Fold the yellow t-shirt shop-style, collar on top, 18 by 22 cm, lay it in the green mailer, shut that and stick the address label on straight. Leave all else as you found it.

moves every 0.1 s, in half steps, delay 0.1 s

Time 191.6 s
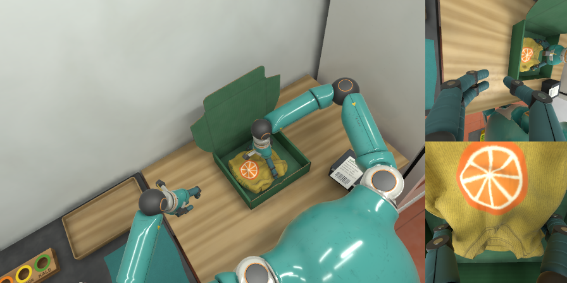C556 R510794412500600500445500584126t500426645i512577644m488580642e580721431 L450746352525589537576458549024t500521645i512480646m488480647e423713259

R501508502i500488505m500494504
R501508502t500511504i500489505m500493504
Rt500506503i500492504m500496504
Rt500503501i500494502m500498502
Rt500504500i500493501m500498502
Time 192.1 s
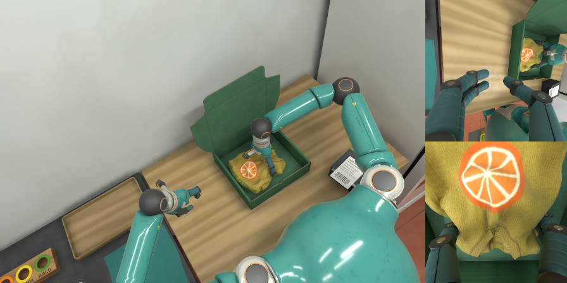C556 R509793412500600500445500584125t500431647i512572647m488575645e580721431 L450746352525589537576458549024t500521645i512480646m488480647e423713259

Rt500502500i500495501m500499501
Rt500501500i500496501
Rt500501500
Ri500497501m500499500
Rt500501500
hold
Rm500500501
Rt500501500
hold
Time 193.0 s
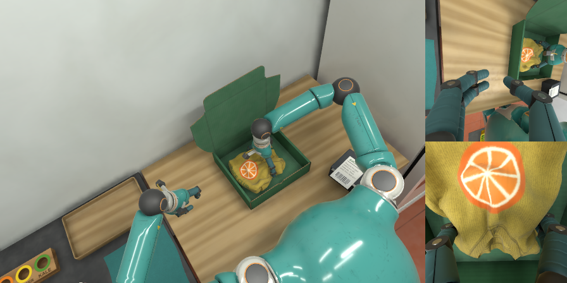C556 R509794412500600501445499584126t500431646i512571646m488576646e580721431 L450746352525589537576458549024t500521645i512480646m488480647e423713259

Rm500499500
hold
Rt500499500i500498500m500500499
R503508501t500490496i500507496m500507496
Rt500480490i500517491m500514491
Rt500478488i500521489m500516490
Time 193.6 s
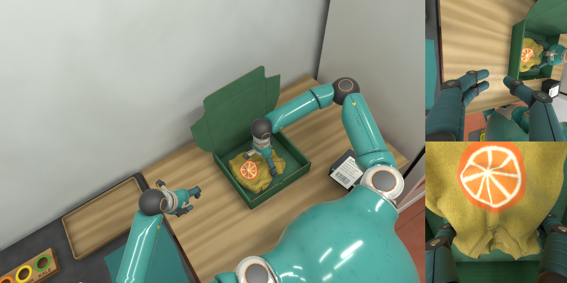C556 R510794412500600501445499584126t500421642i512579642m488582642e580721431 L450746352525589537576458549024t500521645i512480646m488480647e423713259

R500506500i500517490m500514490
Rt500492495i500508495m500508495
R500504500m500503498
R500504500
R500506500
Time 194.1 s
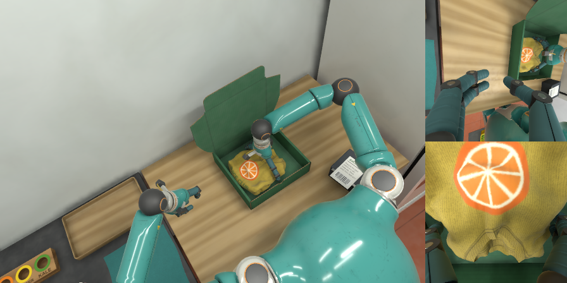C556 R510796412500600500445500584126t500405632i512594634m488595633e580722431 L450746352525589537576458549024t500521645i512480646m488480647e423713259

R500506500m500499500
hold
R500504500
hold
hold
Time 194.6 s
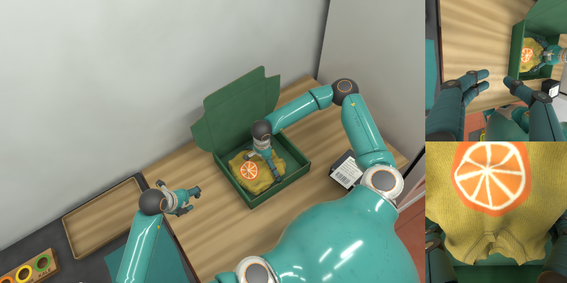C556 R510797412500600501445500584126t500405632i512594634m488593634e580722432 L450746352525589537576458549024t500521645i512480646m488480647e423713259

hold
R500494500t500495495i500506496m500508495
R500486500m500509494
R500472500498500501500i500505497m500508495
R500458500m500503498
R503448501
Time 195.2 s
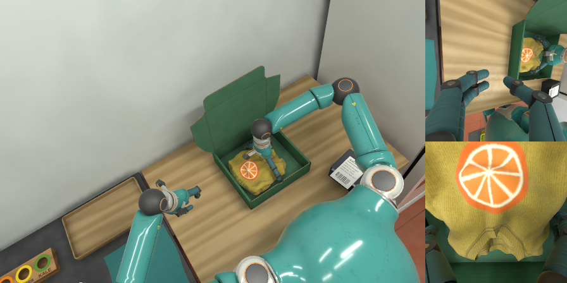C556 R510792412500600500445500584126t500400628i512599631m488601630e581720431 L450746352525589537576458549024t500521645i512480646m488480647e423713259

R502444503m500499501
R505442504
R511442507
R519444512e522470494
R520446514e526470493
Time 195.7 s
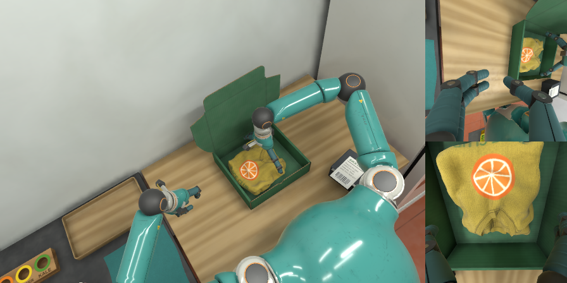C556 R512777413500600500446500584126t500400627i512600630m488600630e585713430 L450746352525589537576458549024t500521645i512480646m488480647e423712259

R523452514
R523458514
R516470511
R510484508
R505494504
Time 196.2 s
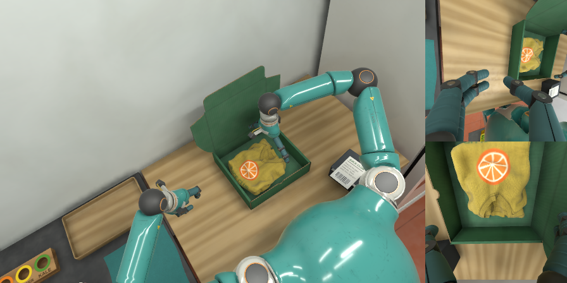C556 R517766416500600499446500584126t500400627i512600630m488600630e591709429 L450746352525589537576458549024t500521645i512480646m488480647e423713259

hold
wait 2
Rt500503503i500496503m500496503
Rt500511510i500488509m500488509
Rt500519515i500480513m500480513
Rt500521514i500479513m500478513
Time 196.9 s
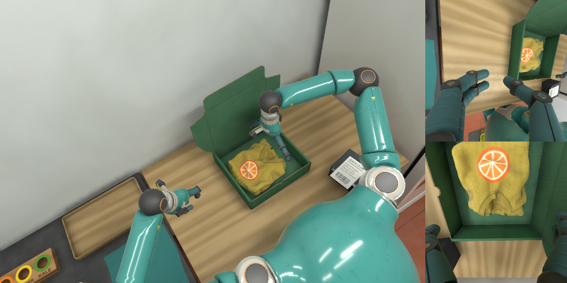C556 R517766417500600500446500584126t500406634i512593636m488593636e591709429 L450746352525589537576458549024t500521645i512480646m488480647e423713259

Rt500515509i500484508
Ri500491504
hold
Ri500499501
R500498500t500505500i500494501m500495500 Lt500503500i500497500m500497500
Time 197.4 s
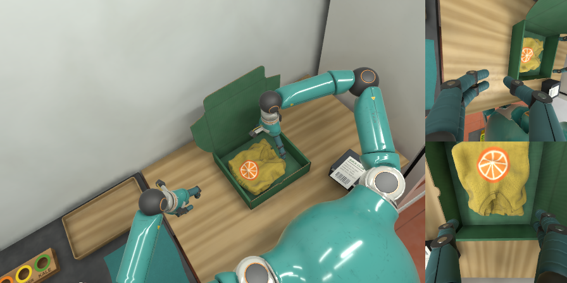C556 R517766417500600500446500584126t500425645i512574646m488575646e591709429 L450746352525589537576458549024t500521645i512480646m488480647e423713259

R501496502t500512500i500487500m500488500 L499496503501502502500
R504490502t500512500i500488500m500488500 L499492505500504504500i500498500m500497500
R508482505503500501500t500510500i500489500m500489500 L500486512501508506500
R511476507504500502500t500507500i500488500m500489500 L500478516501512509500
R515470510504500502500t500505500i500488500m500488500 L499472522500516512500
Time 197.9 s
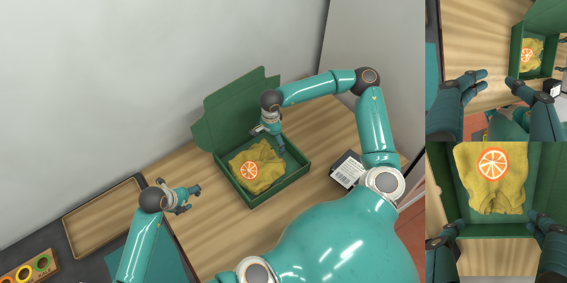C556 R518763417499600501445499584102t500439646i512558647m488559647e593707428 L450743354524590537580460546030t500524645i512477647m488477647e422712262

R518464510504500502500t500505500i500489500m500489500 L499470526501518513500
R516464511507500503500t500506500i500488500m500488500 L499470526502518515500
R516464511507500503500t500508500i500488500m500488500 L499470526502518515500
R518464510505500504500t500509500i500488500m500488500 L502470527504518514500
R519462512504500502500t500509500i500488500m500488500e523484491 L503470528504518514500
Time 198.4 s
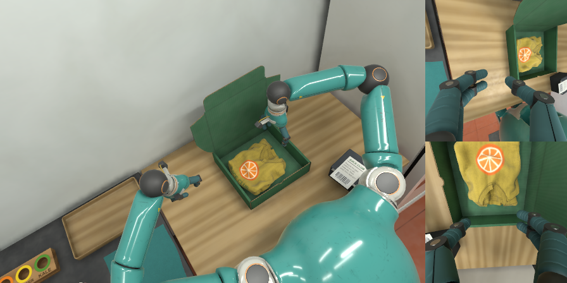C556 R523753420496600505446493584074t500449646i512540647m488541647e599704427 L449735361518592535591471531030t500524645i512477647m488477647e419709274

R516464511505500501500t500509500i500488500m500488500e520482490 L502472527502518515500
R514464512507500503500t500509500i500488500m500488500 L502472527502518515500
R516464511507500503500t500510500i500495500m500495500 L503472528502516515500
R516462511t500512500i500496500m500495500 L503474528501518513500
R516462511504500502500t500512500m500497500 L504474530502520515500
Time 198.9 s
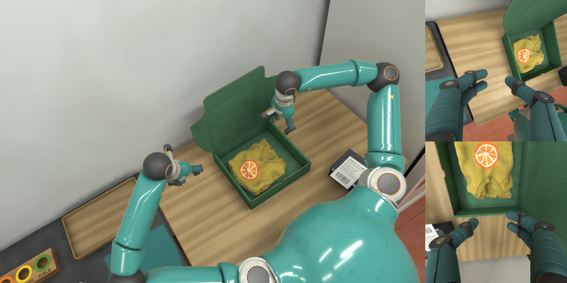C556 R527743423493599510446488583045t500463646i512525647m488526647e604701425 L450727368511593535598483515030t500524645i512477647m488477647e419706286

R514462512505500504500t500502499i500497499m500497499 L504472530500522516500
R516460514508500505500t500508497i500492498m500492498 L507472531499524517500e511478545
R515460517507500503500t500504499i500498500m500498500 L508470533500526519500
R513458518507500503500t500512498i500494499m500494499 L508470533501524518500
R512456521505500504500t500500501i500503501m500503501e513484490 L511470533500524516500
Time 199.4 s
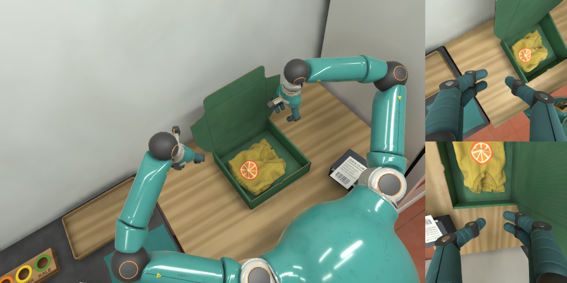C556 R532732427490598515446482582028t500475644i512520646m488520646e608698423 L452720376504594533600499492030t500524645i512477647m488477647e422701299

R511458522505500504500t500499501 L511472533499524517500
R510460520507500503500 L511472533500524519500
R508464521507500503500 L509476534500524519500
R506464522507500503500 L511478533500526519500
R505466520507500503500i500501500 L510482532500526519500
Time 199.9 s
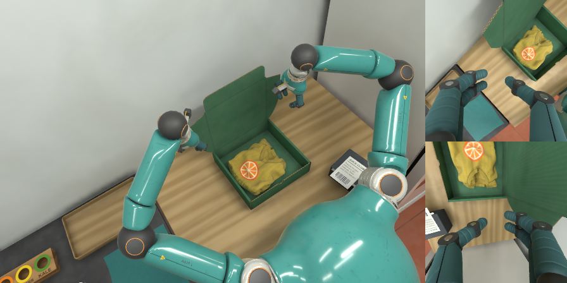C556 R534721433487597520447476581029t500476645i512522647m488523647e610696421 L454712386496594533594515470030t500524645i512477647m488477647e427696311

R504472518505500504500 L509484530500524516500
R501476518505500504500 L505490527500522516500
R500480519505500504500 L504494526499520514500
R495482519505500501500 L506496525498516513500
R494484520505500501500 L506496525497514511500
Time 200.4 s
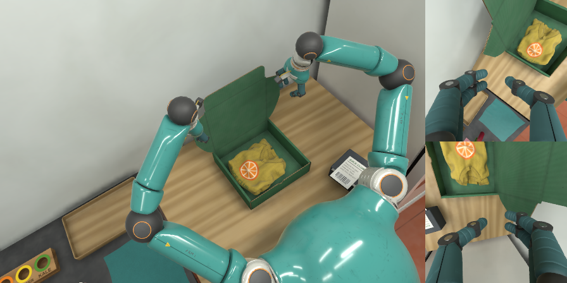C556 R535714439484596525448470580030t500476645i512523647m488523647e609694420 L456709393489594534583528451030t500524645i512477647m488477647e431694318

R490486522504500502500 L503498524497514511500
R489486525504500502500 L503498524499514510500
R491486527504500502500 L503498524499512510500
R489486525505500504500 L502498522497512511500
R489488525 L503498520497514511500
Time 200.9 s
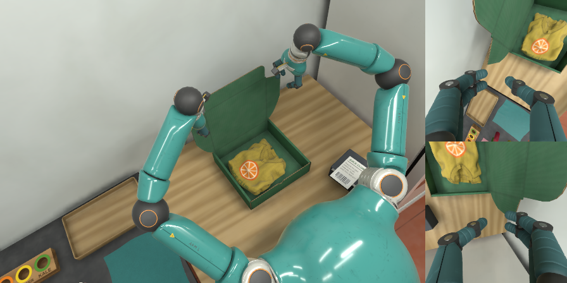C556 R533710445482594528449467579030t500476645i512523647m488523647e606694421 L457708400484593533573534440030t500524645i512477647m488477647e435693324

R488490523504500502500 L503500520497514511500
R488492523504500502500 L500500519499514510500
R489494521504500502500 L500500519499514510500
R490498518504500502500e496496498 L500498516499512510500
R490498515504500502500 L500498512498510508500
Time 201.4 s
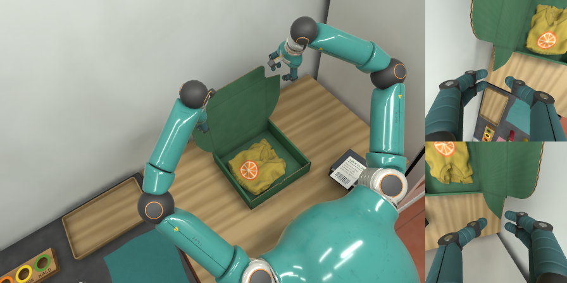C556 R530708451480593531449463578030t500476645i512523647m488523647e603693421 L457708405479592534560539431030t500524645i512477647m488477647e438692328

R491498512504500502500 L499500510499508505500
R491502512 L497502511
R491504512501500502500 L497506511501504502500
R493504511 L497506511
R494506509 L497506511499504503500
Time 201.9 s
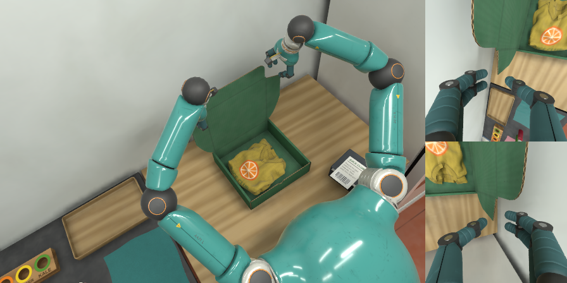C556 R527708455478592533450461577030t500476645i512523647m488523647e602693421 L457709408478591535555541427030t500524645i512477647m488477647e439692330

R494506509503500501500 L498508508
R493508511 L498510508
R494510509 L498510508501504502500
R492512507501500502500 L498512508
R494512506 L497512507499504503500
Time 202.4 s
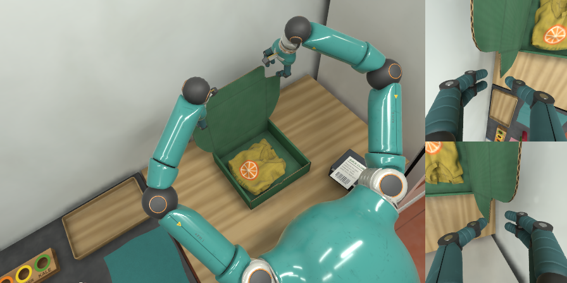C556 R525710457478591534450459577030t500476645i512523647m488523647e601694422 L456711410477591535552542425030t500524645i512477647m488477647e439694331

R496512505 L498510504
R498512504 L499508503
R498508501 L499506503500502500500
R498506501 L498506501
hold
